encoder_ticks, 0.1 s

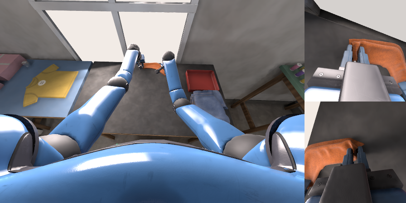R joints -12 38 72 -10 -94 60, 701 -126 18, 31 -11 -94, -74 -65 -16, 15. L joints -8 57 36 4 -70 14, 797 95 19, 37 -13 -92, 8 -98 17, 19. Torso joints 511. Base. Head 0 62. Camera 94 0 658, 47 0 -88, 0 -100 0
1914,2483,2867,1933,982,2727,15,1954,2692,2459,2098,1250,2208,19,511,0,0,2048,2047,2753

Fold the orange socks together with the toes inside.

1918,2472,2883,1947,1004,2731,7,1958,2693,2451,2126,1263,2203,10,511,0,0,2048,2047,2753
